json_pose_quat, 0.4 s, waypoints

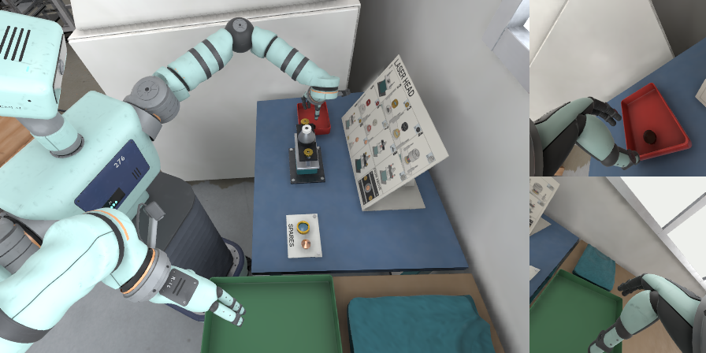R 480 -139 351, 0 0 -100, 100 0 0, 81, tips 13 -10 103, 18 89 104, 3 90 105. L 414 572 111, 1 0 -100, 72 -70 0, 54, tips 12 -6 104, 18 -72 105, 3 -72 105. Base. Camera 636 -160 801, -32 48 -82, 91 41 -11
{"right": {"position": [0.480, -0.139, 0.351], "rotation": [0.001, -0.707, -0.707, 0.001], "gripper": 0.081, "thumb": [0.013, -0.010, 0.103], "index": [0.018, 0.089, 0.104], "middle": [0.003, 0.090, 0.105]}, "left": {"position": [0.414, 0.572, 0.111], "rotation": [0.000, -0.921, -0.390, -0.003], "gripper": 0.054, "thumb": [0.012, -0.006, 0.104], "index": [0.018, -0.072, 0.105], "middle": [0.003, -0.072, 0.105]}, "base": [0.000, 0.000, 0.000]}

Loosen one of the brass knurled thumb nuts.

{"left": {"position": [0.417, 0.542, 0.168], "rotation": [-0.001, -1.000, 0.011, 0.001], "gripper": 0.053, "thumb": [0.013, -0.006, 0.104], "middle": [0.003, -0.073, 0.105]}}
